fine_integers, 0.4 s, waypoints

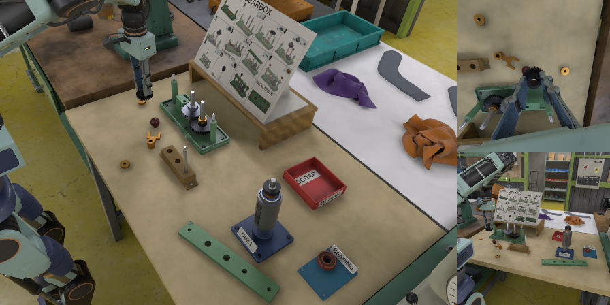R 497 40 151, 0 0 -100, -10 100 1, 27. Base. Camera 65 -837 826, 48 52 -71, 76 -64 5
49660,3972,15142,1545,-31357,-80,2683,0,0,0

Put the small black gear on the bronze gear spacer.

58535,-8597,19615,1532,-31402,5,1816,-3,-4,0
